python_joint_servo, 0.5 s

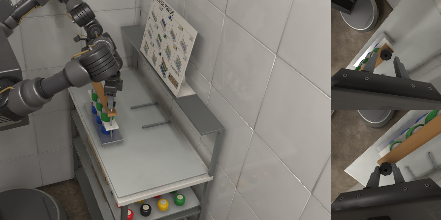R joints 131 31 -119 118 -68 28 -157, 461 -229 229, 0 0 -100, 49 87 0, 33. L joints 126 5 -110 99 -67 33 121, 484 40 238, 0 0 -100, 90 44 0, 46. Torso joints 720. Base. Camera -50 -1458 1219, 43 67 -60, 88 -47 9
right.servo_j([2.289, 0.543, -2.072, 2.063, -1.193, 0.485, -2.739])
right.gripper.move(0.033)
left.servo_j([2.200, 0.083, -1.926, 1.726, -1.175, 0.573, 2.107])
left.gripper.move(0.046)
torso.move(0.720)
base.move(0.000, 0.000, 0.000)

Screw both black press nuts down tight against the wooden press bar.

right.servo_j([2.262, 0.544, -2.077, 2.072, -1.182, 0.453, -2.731])
right.gripper.move(0.027)
left.servo_j([2.200, 0.083, -1.927, 1.725, -1.175, 0.573, 2.105])
